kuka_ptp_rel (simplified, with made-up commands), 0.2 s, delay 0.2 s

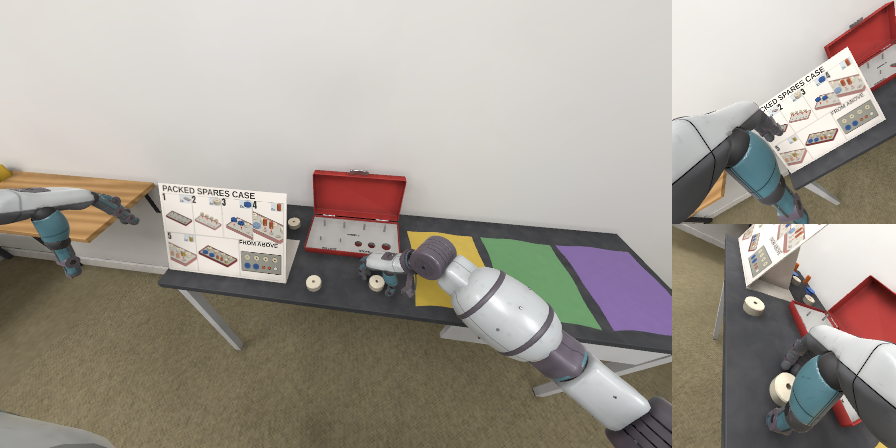R joints 45 40 -48 114 50 -63 -3, 581 -65 822, 0 0 -100, 57 82 0, 71, tips 21 13 154, 30 104 155, 6 104 154. L joints -7 53 54 131 69 -91 9, 421 550 1114, 0 0 -100, -100 0 0, 119, tips 21 13 152, 30 -130 154, 6 -130 154. Torso joints 514. Base. Head 8 45. Camera 172 11 1489, 70 10 -71, 14 -99 0

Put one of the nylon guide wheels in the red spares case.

R: GRIP(51.2)
R: SET_thumb({thumb_x 0.0, thumb_y 7.0, thumb_z 0.0})
R: SET_index({index_x 0.0, index_y -7.1, index_z 0.0})
R: SET_middle({middle_x 0.0, middle_y -7.1, middle_z 0.1})
